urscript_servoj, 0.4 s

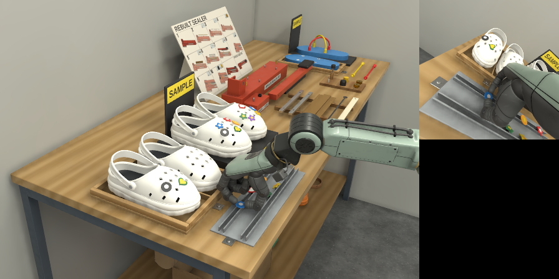R joints -27 -1 94 -15 -56 24, 539 201 -11, 4 0 -100, 99 12 4, 7, tips 22 36 128, 24 72 131, 8 53 81, -13 50 72. Torso joints 771. Base. Camera 76 963 644, 52 -71 -47, -80 -60 2
servoj([-0.4636, -0.0242, 1.6477, -0.2564, -0.9848, 0.4116])
rq_move(239)
set_thumb([0.022, 0.036, 0.128])
set_index([0.024, 0.072, 0.131])
set_middle([0.008, 0.053, 0.081])
set_ring([-0.013, 0.050, 0.072])
set_torso([0.771])
set_base([0.000, 0.000, 0.0000])

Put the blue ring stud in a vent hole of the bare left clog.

servoj([-0.3992, -0.0349, 1.7517, -0.1531, -1.0001, 0.2812])
rq_move(243)
set_index([0.025, 0.068, 0.130])
set_middle([0.008, 0.052, 0.082])
set_base([0.000, 0.000, 0.0001])
